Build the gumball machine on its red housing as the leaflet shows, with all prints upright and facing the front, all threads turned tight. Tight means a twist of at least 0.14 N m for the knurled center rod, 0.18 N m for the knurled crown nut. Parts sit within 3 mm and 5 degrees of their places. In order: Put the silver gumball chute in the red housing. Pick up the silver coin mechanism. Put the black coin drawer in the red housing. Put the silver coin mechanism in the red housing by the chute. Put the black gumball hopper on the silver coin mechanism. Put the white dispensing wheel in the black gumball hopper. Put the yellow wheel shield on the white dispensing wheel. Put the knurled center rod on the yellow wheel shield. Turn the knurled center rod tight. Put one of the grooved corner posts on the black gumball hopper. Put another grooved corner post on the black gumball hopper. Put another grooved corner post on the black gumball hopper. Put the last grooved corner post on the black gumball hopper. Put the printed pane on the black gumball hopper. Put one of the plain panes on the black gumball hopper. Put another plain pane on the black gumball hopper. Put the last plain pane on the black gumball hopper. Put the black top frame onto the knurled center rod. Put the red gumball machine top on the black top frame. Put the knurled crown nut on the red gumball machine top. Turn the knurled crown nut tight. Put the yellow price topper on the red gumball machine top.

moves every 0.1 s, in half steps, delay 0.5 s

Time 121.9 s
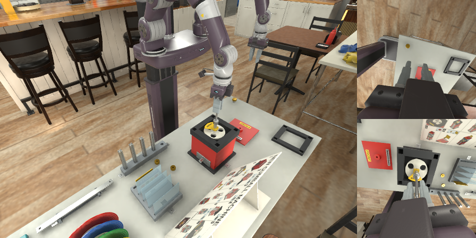C539 R535617410499600500471500404020e504508445 L607612521500600500572500430030e576493534

R498498501500382500500
R498498501500382500500
R499498503500382500500
R499498503500382500500
R498498501500406500481
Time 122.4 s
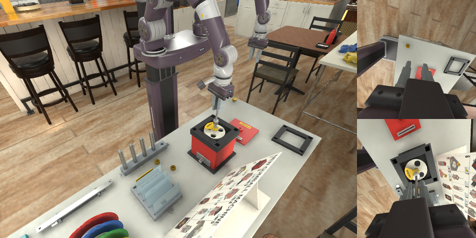C539 R535617410500600500562500422020e504508445 L607612521500600500572500430030e576493534

R498498501500452500500
hold
hold
R498498501500524500500
R498498501500566500500
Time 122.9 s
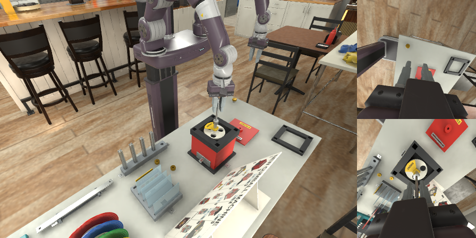C539 R535617410500600500597500526020e504508445 L607612521500600500572500430030e576493534

R498498501500600500500
R498498501500610500500
R498498501500612500500
R498498501500612500500
R498498501500612500500
